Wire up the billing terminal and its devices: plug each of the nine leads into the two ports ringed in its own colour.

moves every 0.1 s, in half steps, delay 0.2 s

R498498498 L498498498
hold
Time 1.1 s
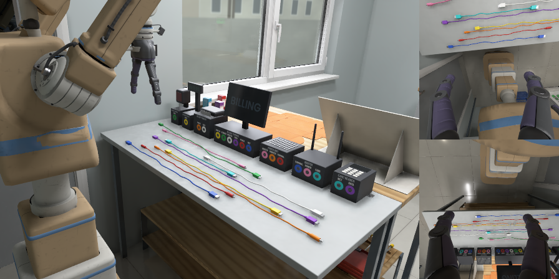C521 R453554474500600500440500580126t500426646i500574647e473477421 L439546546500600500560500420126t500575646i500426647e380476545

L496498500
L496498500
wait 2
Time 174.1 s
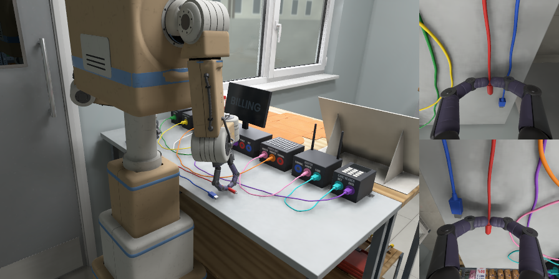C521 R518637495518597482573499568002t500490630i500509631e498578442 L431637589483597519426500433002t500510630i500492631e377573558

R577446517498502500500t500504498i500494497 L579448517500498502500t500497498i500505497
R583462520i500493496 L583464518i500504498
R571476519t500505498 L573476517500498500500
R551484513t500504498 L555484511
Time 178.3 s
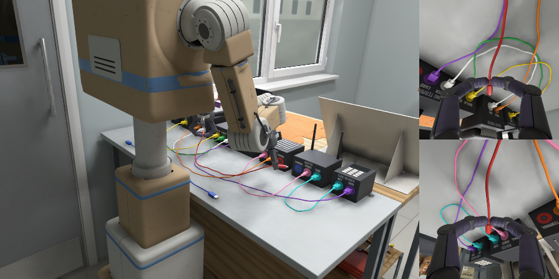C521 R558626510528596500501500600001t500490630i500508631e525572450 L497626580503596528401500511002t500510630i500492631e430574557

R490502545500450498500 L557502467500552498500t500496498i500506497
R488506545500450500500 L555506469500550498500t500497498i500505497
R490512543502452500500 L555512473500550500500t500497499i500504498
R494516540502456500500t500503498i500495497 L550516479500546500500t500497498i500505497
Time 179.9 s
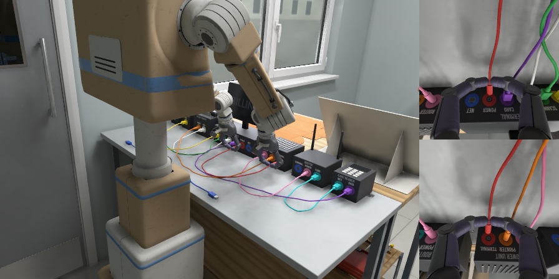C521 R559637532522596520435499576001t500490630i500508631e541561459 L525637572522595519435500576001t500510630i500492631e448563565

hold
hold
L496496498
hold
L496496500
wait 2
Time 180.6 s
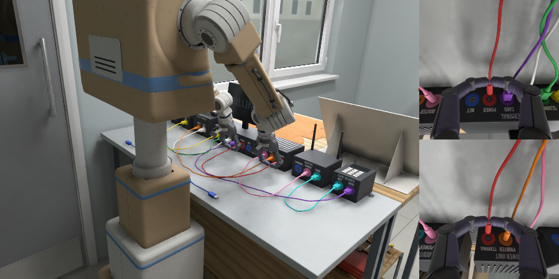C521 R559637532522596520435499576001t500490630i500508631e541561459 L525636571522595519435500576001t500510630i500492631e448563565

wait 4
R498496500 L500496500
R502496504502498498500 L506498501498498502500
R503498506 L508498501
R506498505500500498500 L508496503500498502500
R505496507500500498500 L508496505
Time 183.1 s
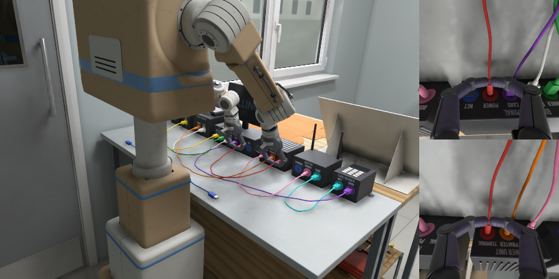C521 R564637537523595521434500575001t500491630i500508630e542557464 L530637575521596519434499575001t500510630i500492631e456558565

R500494500 L502494504
R504494502 L505492507
R507494507i500493496 L509492509
R511494509i500492495 L513492513
R513494511 L519492516
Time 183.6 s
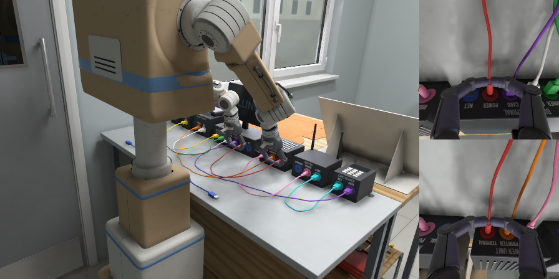C521 R564637537523595520434500575001t500490630i500508630e542557465 L530637575520596519434499575001t500510630i500492631e457557564

R515494513t500505497i500491495 L517494514
hold
R515492513
hold
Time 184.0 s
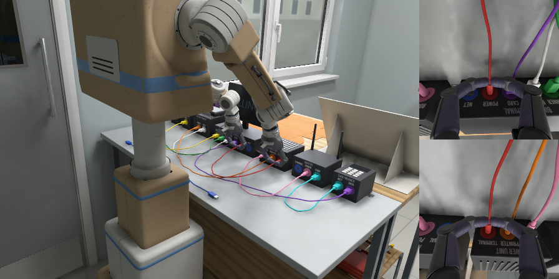C521 R564637537523595520433500575001t500491629i500509630e542556467 L531637576520596519434499575002t500510629i500492630e459555564

hold
R507492507t500504498i500492496 L507494507
R500494500i500493497 L500494500i500507497
R496494498t500504498i500494497 L494496495t500496499i500506497
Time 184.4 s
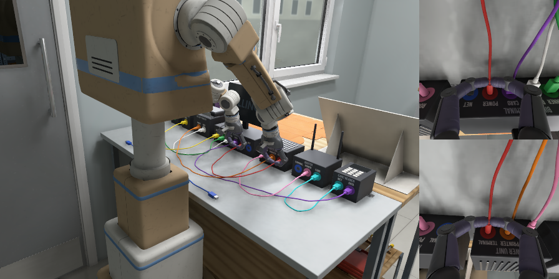C521 R564637537523595520434500575001t500491630i500508630e542556466 L531636576520596519434499575002t500510629i500492630e458556564

R495494493 L491496493
R495494493t500503498 L491496493
R494496495 Lt500497499i500505498
Rt500502499i500496498 Lt500497498i500505497
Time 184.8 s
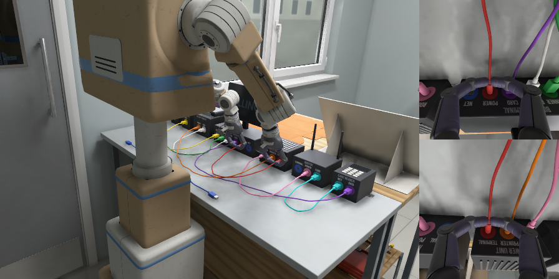C521 R564637537523595520434500575001t500491630i500509631e542558464 L531636576521596519434500575001t500510630i500492631e456558565

hold
hold
Rt500500499i500499498 Lt500499499i500502498
R494492495t500497500i500503500 L494492495t500503500i500497499
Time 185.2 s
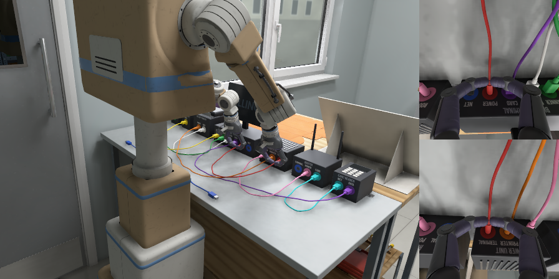C521 R564636536523595521434500575001t500490630i500508631e542558464 L530636575521596519434499575001t500510630i500492631e455558565

R489474489502502500500t500494500i500506500 L489478493500498500500t500506500i500493500
R482458482502508500500i500507500 L480464494500494500500
R469450465500524502500 L458452498498484500500
R458448450500540502500i500502500 L431446506498472500500i500498500
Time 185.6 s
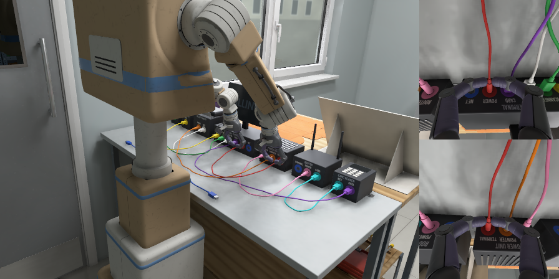C521 R562632534523595521436499577011t500485630i500513630e542560460 L528632574520596519433500574011t500515630i500487631e452560565

R457462442500550500500 L414460516500460500500
R459482442498552502500 L407480526500452500500
R459492444498554502500 L405490527500450502500
R461496444498556502500 L407496526500450502500
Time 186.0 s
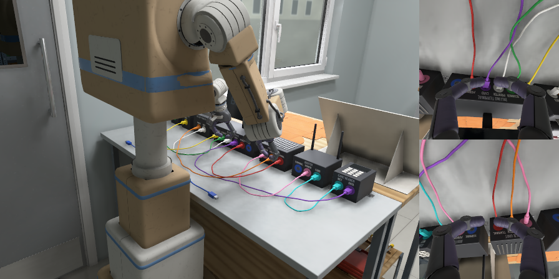C521 R553624522527595513465498594014t500484630i500515630e529569455 L511624578516596523415501553014t500516630i500485631e439570560

R461498444500556502500 L409498524500450502500
R461498446500556502500 L411498524500450502500
R463500446500556502500 L411500524500450502500
R465500447500554502500 L413502524500450500500
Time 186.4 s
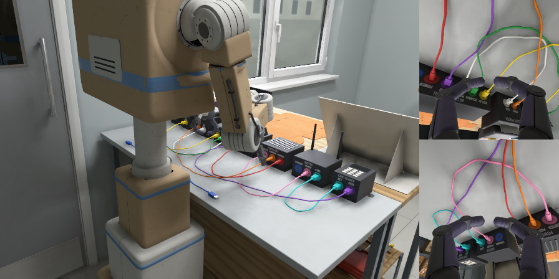C521 R545624510528596500506498600014t500484630i500515630e517575449 L492624584506596526402501518014t500516630i500485631e426575554

R465502449498552502500 L413502524500452500500
R463504446498552502500 L411502524500452502500
R461506444500552502500 L409506526500452502500
R461508442500552502500 L407510526500454500500
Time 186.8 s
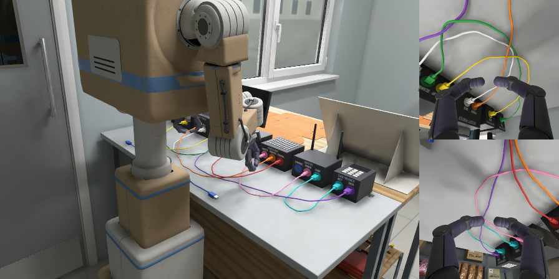C521 R537625498524596489546499589014t500484630i500515630e509577443 L472625589496597525402501480014t500516630i500485631e415577549

R461512440500552502500 L407510526500456500500
R465514445500546500500e471502465 L420510523500464502500
R472512455500534500500 L438510516500474502500
R479508468500522502500 L459506510502482500500
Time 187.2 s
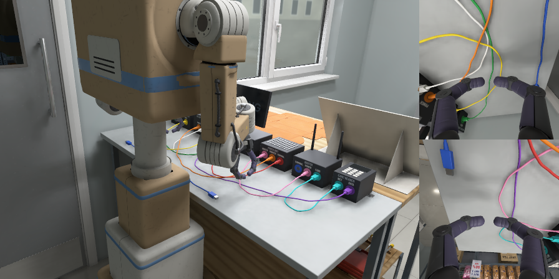C521 R529627486518597481576499565014t500484630i500515630e502578434 L452628595488597522414500450014t500516630i500485631e405578545

R490506481500512502500 L477502506
R497502494500504500500
R500498498 L500498498500500502500
hold
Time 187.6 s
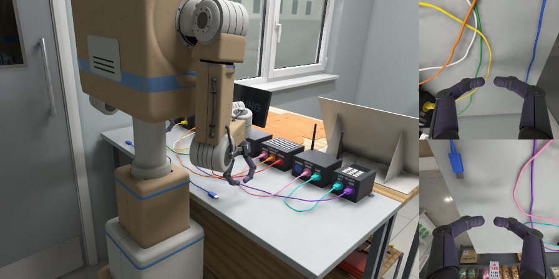C521 R526629482515597479583499556014t500484630i500515630e500578431 L446629597486597521418501443014t500516630i500485631e402577545

hold
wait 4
L500496496
hold
L500498498
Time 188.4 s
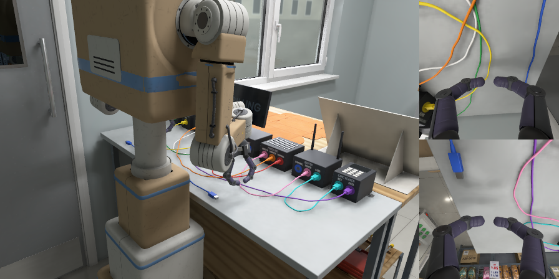C521 R526629482515597479583499556014t500484630i500515630e500578431 L446629597485597521418500443014t500516630i500485631e402577545

hold
B498503502
B492510508
B483519515
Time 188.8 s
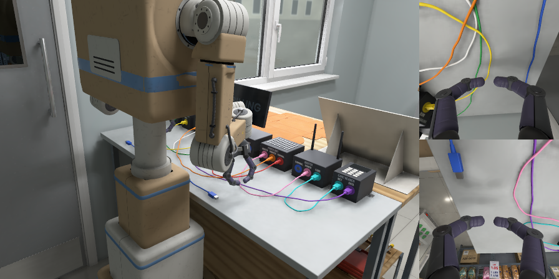C521 R525629482515597479582500557014t500484630i500515630e500578432 L445629597485597521418500442014t500516630i500485631e402577545

B476527521
B473531524
B474531524
B478527521
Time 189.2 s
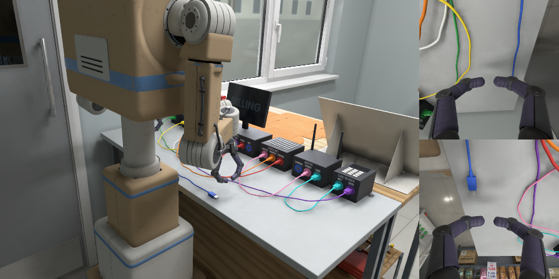C521 R511629488516597480579499561014t500484630i500515630e488578436 L424629598484597520422500438014t500516630i500485631e383577544

B483520515
B492509507
hold
hold
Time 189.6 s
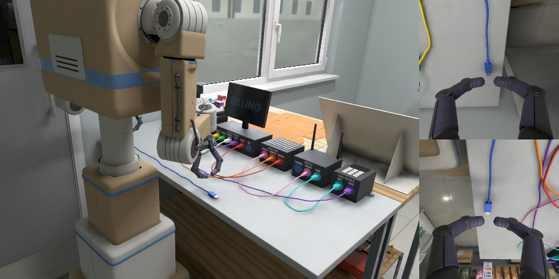C521 R499629493517597481576499565014t500484630i500515630e480578440 L408629599484597519424500434014t500516630i500485631e370577543

hold
hold
hold
hold
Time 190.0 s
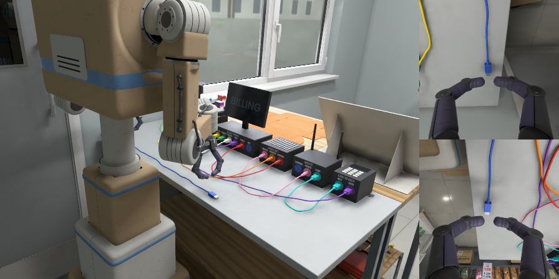C521 R500629493517597481576500565014t500484630i500515630e480578440 L409629599483597519424500434014t500516630i500485631e370577543

hold
R500504498 L500502498
R500506498 L500506498
R500504498
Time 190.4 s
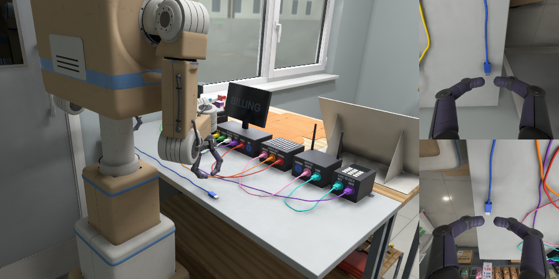C521 R500629493517597481576500565014t500484630i500515630e480578440 L409629599483597519424500434014t500516630i500485631e370577543

hold
L498498498
hold
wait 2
R496518498500504500500 L504516498
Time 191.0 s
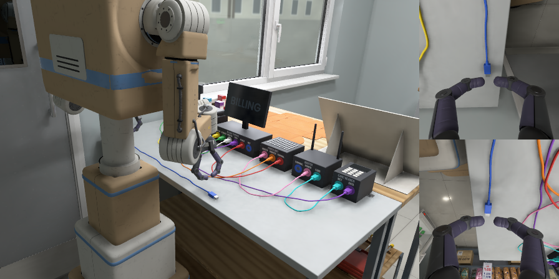C521 R500630493517597481576499565014t500484630i500515630e480578440 L409630599483597519424500434014t500516630i500485631e370577543

R496538500500508500500 L508536499500502500500
R498546500500506500500 L508544499
R498544500500504500500 L504542498
R498538498 L500536498
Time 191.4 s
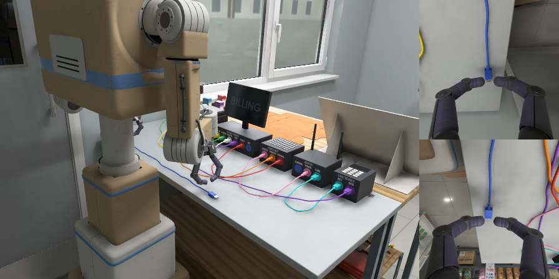C521 R499637493516596480578500562014t500484630i500515630e484578440 L410637599483597519424499435014t500516630i500485631e368576547

R498530498 L498530498
R500522498 L498522498
R500514496 L500512498
R500506498 L500504498502502500500
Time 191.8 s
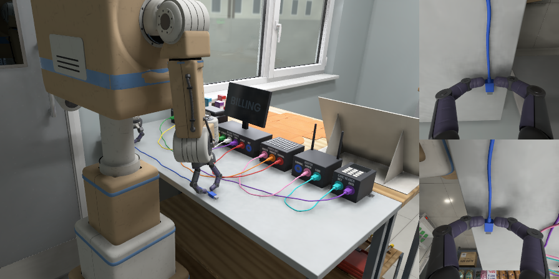C521 R499645493517596479579500561014t500484630i500515630e489578440 L410645599483597519424500435014t500516630i500485631e366575551

hold
hold
hold
hold
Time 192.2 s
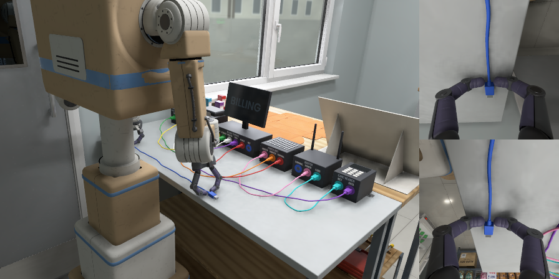C521 R499645493516597480579500561014t500485629i500515630e489578440 L410645599483596520423500436014t500516630i500485630e365575552

Rt500504501i500496501 Lt500495501i500504501
R498500498
Rt500504501i500496501 Li500505500
R498500498t500503501i500496501 Lt500497500i500505500
Rt500503501i500496501 Lt500497500i500505500
Rt500503501i500496501 Lt500501500i500501500
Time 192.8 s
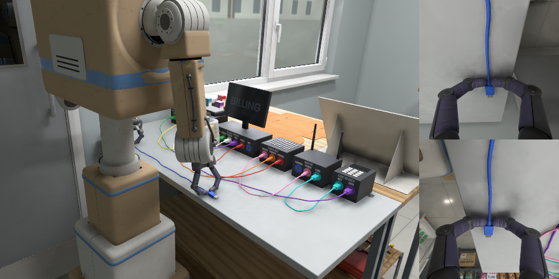C521 R499645493516597480579500561004t500489629i500511630e489578440 L410645599483596520424500436004t500510630i500490630e365575552

Rt500500499i500497499 L500500498t500499499i500504498
Rt500502498i500494497 Lt500496498i500508496
Rt500504497i500491495 Lt500495498i500508496
hold
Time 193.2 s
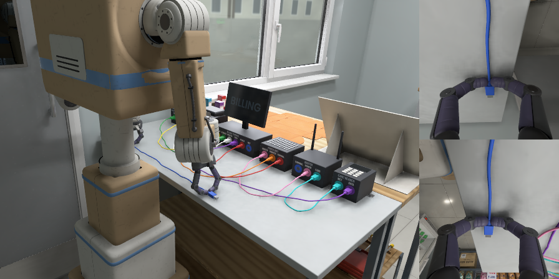C521 R499645493516597480579500561002t500490629i500509630e489578440 L410645599483596520424500436001t500510629i500492630e365575552

hold
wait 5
R498496498 L500496498
R498492498 L500492498
R504474500i500494497 L504474498
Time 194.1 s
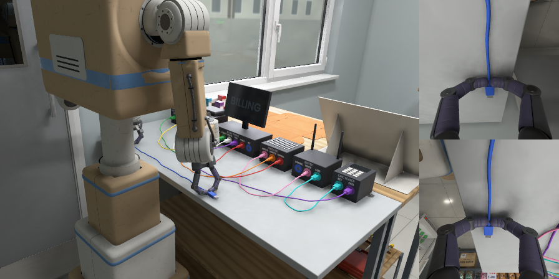C521 R499645493516597480579500561001t500490629i500508630e489578440 L410645599483596520423500436001t500509629i500492630e365575552

R512450501t500502499i500496498 L508450497t500498499i500504498
R530436507500496500500t500502500i500497499 L524436500500498500500
R555434513500494500500t500502499i500496498 L544432504500496500500
R578444521498492500500t500503498i500495497 L564442508500494500500t500497498i500505497
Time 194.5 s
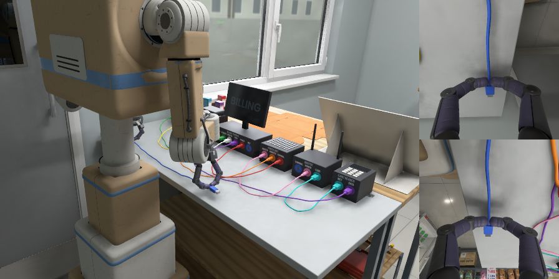C521 R504635494516597480578500563001t500490630i500508630e485578441 L414635599483597520424500435001t500510630i500492630e369576548

R590456526498490500500t500504498i500494497 L573456511500494500500i500505498
R584470524500492498500i500493496 L569470510500496500500t500498499i500504498
R567480518500494498500i500494497 L556480505500496500500
R543488510500496498500i500495497 L534488501
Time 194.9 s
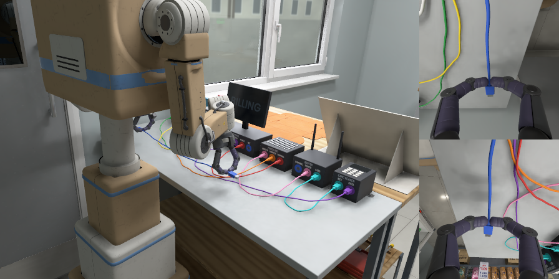C521 R522627500517597481574500567001t500490630i500508630e488577450 L429627602483597519426500432001t500510630i500492630e383576553

R518494504t500502499i500497498 L512494499
hold
hold
Ri500496498
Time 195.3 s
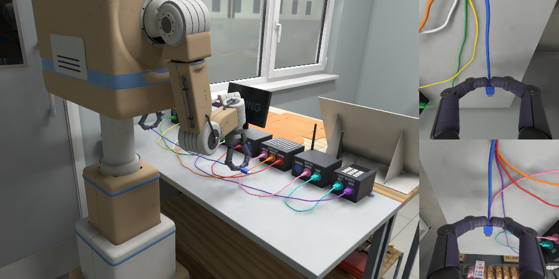C521 R526626501518597481573500568001t500490630i500508630e492577452 L432626602483597519427500432002t500510630i500492630e386576555

hold
hold
hold
hold
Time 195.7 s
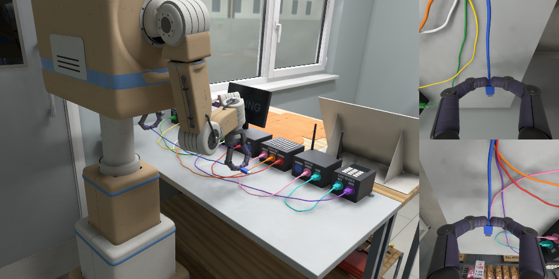C521 R526626501518597481573500568001t500490630i500508630e492577452 L432626602483597519427500432002t500510630i500492630e386576555

hold
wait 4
B502494498
B507483494
B512469489
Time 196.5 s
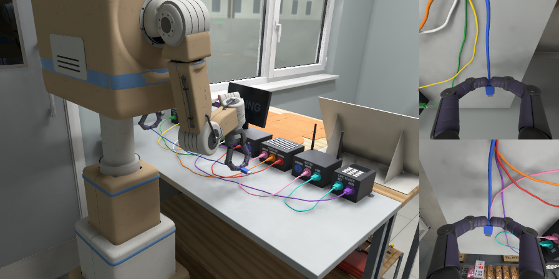C521 R526626501518597481573500568001t500490630i500508630e492577451 L432626602483597519427500432002t500510630i500492630e387576555

L509496495 B517458484
B520451481
B521448480
B520449481
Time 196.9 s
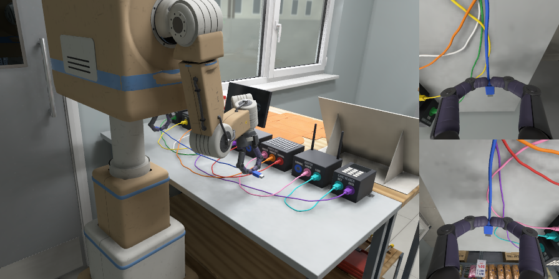C521 R545626489517597480576500564001t500490630i500508630e508577441 L456626594483597520424500435002t500510630i500492630e408576550

B518454483
B514465487
B509478492
B503490497
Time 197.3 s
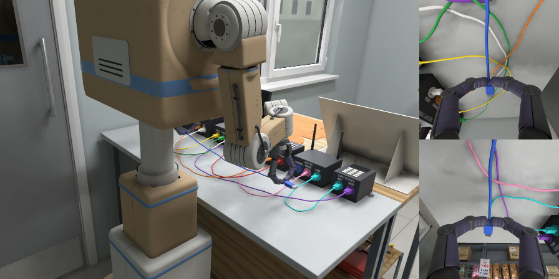C521 R564626476516597480579500561001t500490630i500508630e525577429 L479626585484597521421500439002t500510630i500492630e430576542

hold
hold
hold
hold
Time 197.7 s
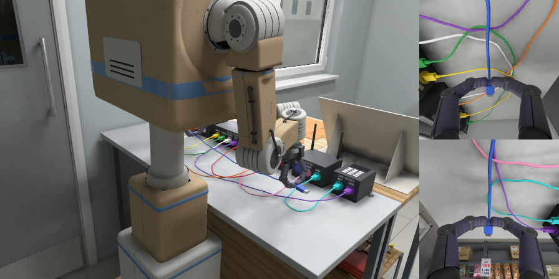C521 R566626473516597479580500560001t500490630i500508630e527577428 L483626583485597520420500440002t500510630i500492630e433576541

hold
hold
hold
R503496506500490500500 L508496497500510500500
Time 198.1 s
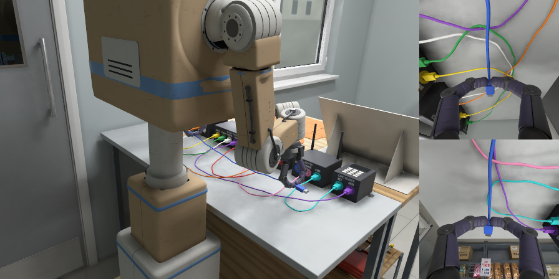C521 R567626473516597479580500560001t500490630i500508630e527577428 L483626583485597520420500440002t500510630i500492630e433576541

R510496517498478500500 L521496494500522500500
R518498526498464500500 L535496489502534500500
R519498532498454500500 L545496486502542500500
R517496538498450498500 L548496482502546502500
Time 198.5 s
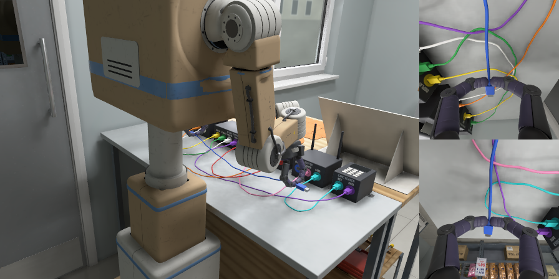C521 R568626476518596480572500569001t500490630i500508630e530576430 L486626582487597522414500449002t500510630i500492630e434575542

R514496539498448498500 L548498480502548502500
R510498539498448500500t500503498i500495497 L548498476502550500500
R504498541498448500500i500494497 L547496474500548500500
R498498540498448498500t500504498i500493497 L545498472500548500500
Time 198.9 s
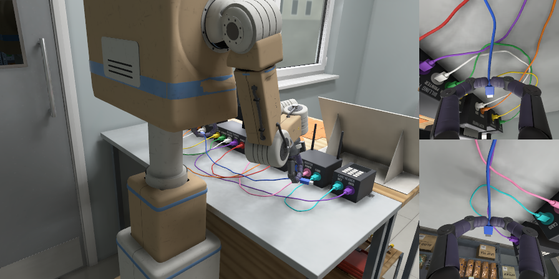C521 R572626485525596487540502591001t500490630i500508630e535574433 L498626579494596527402499483002t500510630i500492630e438574544

R494498542498446498500i500494497 L547498468502550500500
R490498541498448500500t500503499i500495498 L548498464502550500500
R486500543498446500500i500496498 L548500462500550500500
R484502543496446500500 L546504462500550500500
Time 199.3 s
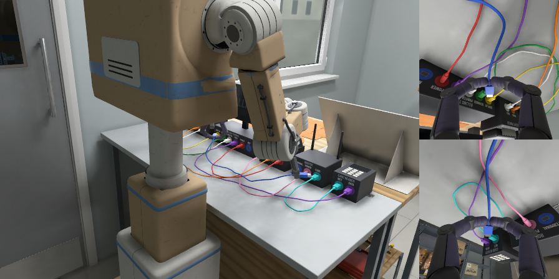C521 R572626494530595496502503600001t500490630i500508630e539572436 L508626573504596529402498520002t500510630i500492630e442573545

R486506543496448500500i500495497 L546506462502548500500
R488512543498450500500i500496498 L545512466502546500500
R492518539500454500500i500495497 L543516474500544502500i500505498
R497524532500462502500t500504498i500494497 L538524483500536500500t500497498i500506497
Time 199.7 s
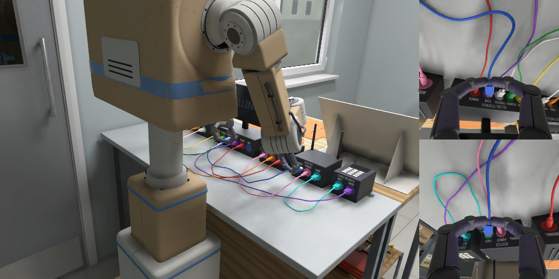C521 R569628506530595507458507590001t500490630i500508631e546568440 L521628564515595526419497558002t500510630i500492630e448570548

R502528526498470502500i500493496 L533530489500528500500t500496498
R506528519500480500500t500505497 L522530498500520500500i500507496
R507524513502488500500i500492495 L514522503498512498500t500495497i500508495
R505512509t500505497 L508510505
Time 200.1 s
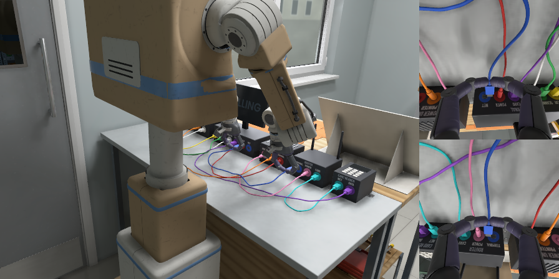C521 R570635512528595512438508578001t500490630i500508631e553563444 L528635561519595523434495575001t500510630i500492631e454566553

R505500507500498500500 L506500505500500500500i500507496
R504496502t500504498i500494497 L504498504t500497499i500505498
R502496502t500502499i500496498 L502498502t500498499i500504498
R502496500 L500496500
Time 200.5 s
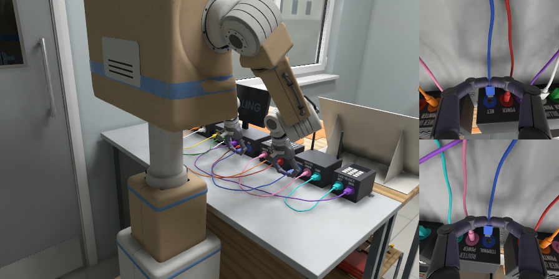C521 R571637514527595513436508576001t500491630i500508631e554561445 L530637563520595522435496576001t500510630i500492631e455565554

hold
hold
hold
hold
